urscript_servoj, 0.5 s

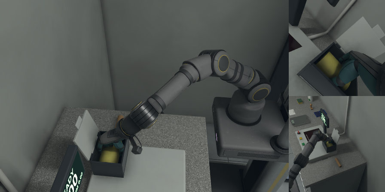R joints -19 47 38 61 -63 60 64, 568 331 97, 3 -2 -100, 100 0 3, 38, tips 13 7 105, 13 77 107, 5 38 53. Torso joints 535. Camera 396 796 802, 9 -72 -68, -99 -11 -1
servoj([-0.3232, 0.8201, 0.6646, 1.0638, -1.0956, 1.0441, 1.1229])
rq_move(134)
set_thumb([0.013, 0.007, 0.105])
set_index([0.013, 0.077, 0.107])
set_middle([0.005, 0.038, 0.053])
set_torso([0.535])

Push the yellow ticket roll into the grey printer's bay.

servoj([-0.3358, 0.7829, 0.6914, 0.9486, -1.0477, 1.1312, 1.0042])
rq_move(126)
set_thumb([0.013, 0.005, 0.105])
set_index([0.012, 0.082, 0.106])
set_middle([0.005, 0.037, 0.062])
